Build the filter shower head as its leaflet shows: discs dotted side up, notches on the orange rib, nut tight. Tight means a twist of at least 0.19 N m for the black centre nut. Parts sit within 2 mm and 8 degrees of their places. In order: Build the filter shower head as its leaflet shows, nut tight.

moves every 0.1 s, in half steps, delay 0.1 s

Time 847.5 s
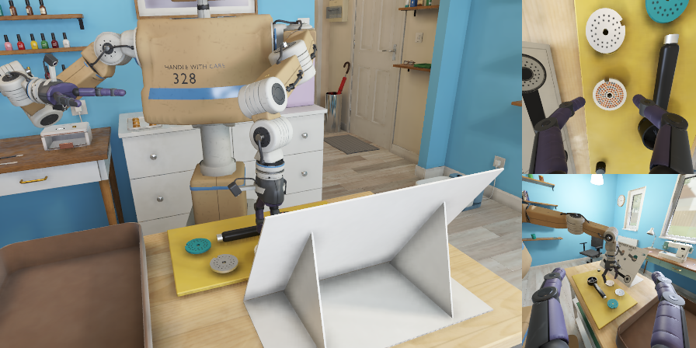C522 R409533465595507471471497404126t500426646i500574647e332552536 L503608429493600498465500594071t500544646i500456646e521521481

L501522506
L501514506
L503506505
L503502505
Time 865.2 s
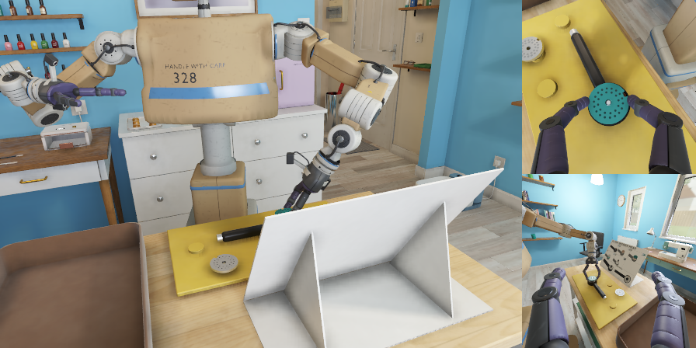C522 R409533465595507471471497404126t500426646i500574647e332552536 L516608459444583506512500599055t500535646i500464646e577537502

L501500504
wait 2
Lt500491499i500514498
L500496502t500496499i500507499
L500494502t500501500i500499500
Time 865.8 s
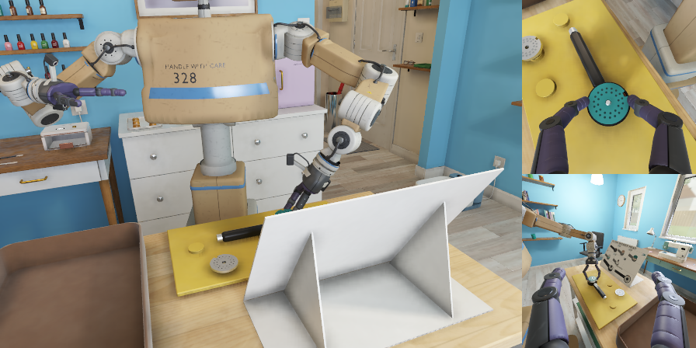C522 R409533465595507471471497404126t500426646i500574647e332552536 L516609460444583506511501599055t500535646i500464646e577537502

Lt500502500i500498500
L500494502t500504500i500496500
Lt500508500i500492500
Li500494500
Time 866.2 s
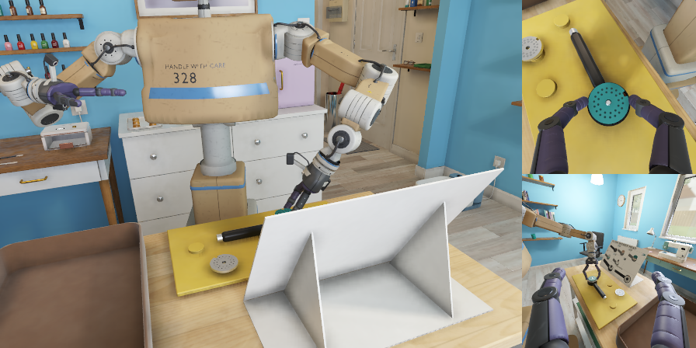C522 R409533465595507471471497404126t500426646i500574647e332552536 L516608459444583506511501599060t500538646i500461646e577537502

Li500497500
Lt500501500
hold
hold
L500480502502496500500
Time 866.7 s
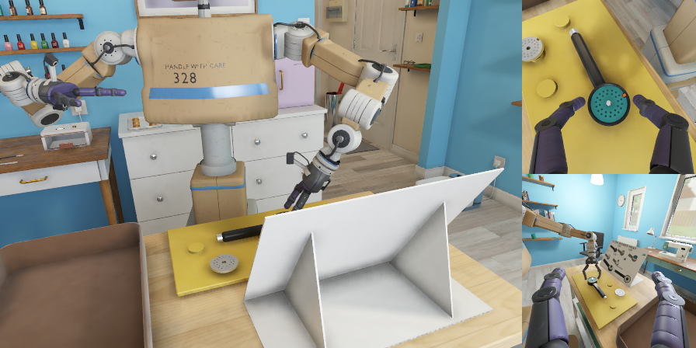C522 R409533465595507471471497404126t500426646i500574647e332552536 L516608459444583506511501599072t500544646i500456647e577537502

L496464499502490498500e510478498
L475454478501470494500e504476491
L452452454502450489500
L434466434502438489500
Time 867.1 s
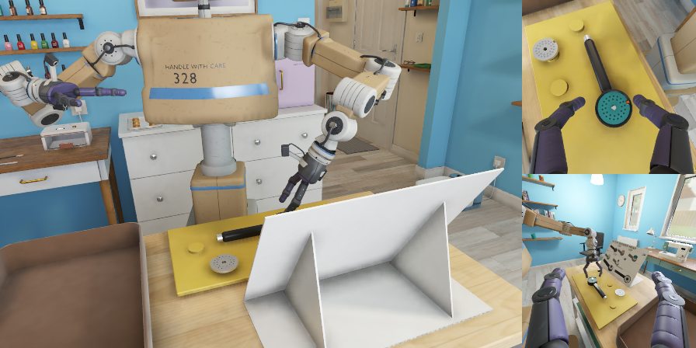C522 R410533465595507471471497404126t500426646i500574647e332552536 L513601456447585498496499600072t500544646i500456647e579534502

L424486425500434492500
L420496418497430496500
L420498418496428499500
L426500423494432501500e408532467
